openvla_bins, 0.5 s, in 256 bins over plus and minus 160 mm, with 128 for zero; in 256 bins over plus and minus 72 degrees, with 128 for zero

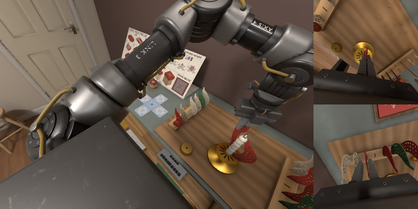R 561 232 387, 0 69 73, -75 48 -46, 16. L 324 85 462, 0 69 72, 95 22 -22, 1. Base. Camera 594, 0 -69 -72

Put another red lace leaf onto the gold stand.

129 148 149 128 128 128 37 128 142 142 128 128 128 1 128 128 128
